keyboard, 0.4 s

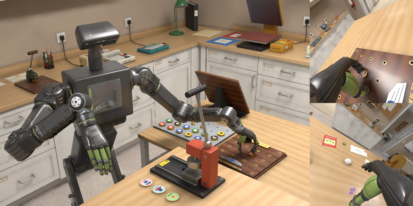R -212 708 1116, 0 100 0, 52 0 -85, 96, tips 15 -12 123, 21 106 124, 4 106 125, -13 107 122, -28 104 102. L 417 972 1593, -3 100 -2, -99 -3 -14, 47, tips 15 -16 125, 24 -77 125, 6 -78 125, -10 -40 66, -21 -40 59. Base. Camera 1822, -2 40 92, 100 4 0

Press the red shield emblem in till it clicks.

R> a1 L> a2 f12
